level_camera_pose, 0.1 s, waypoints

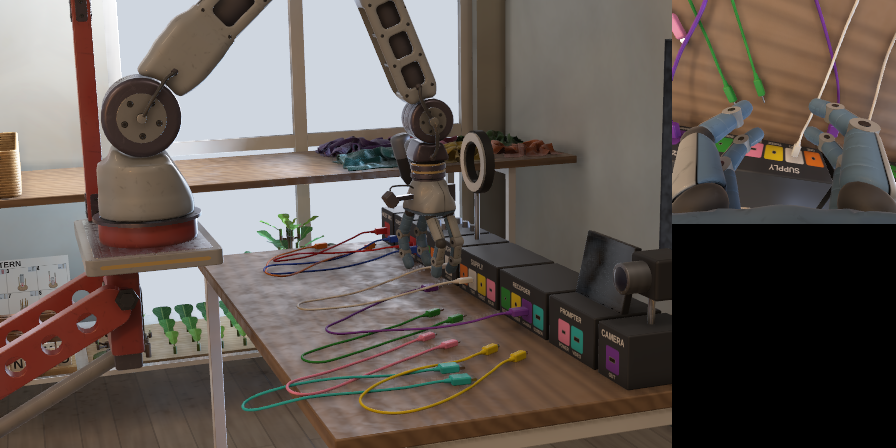R 149 445 1824, 1 100 1, -51 -1 86, 63, tips 19 -43 147, 18 36 147, -18 33 147, -18 -34 147. Base. Camera 527, -1 20 98, 100 3 0
R537611706501600501449499586063t500500500i500500500m500500500r500500500 B500500500

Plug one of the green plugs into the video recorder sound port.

R539611694500600501443499582039t500512500i500485500m500490500r500514500
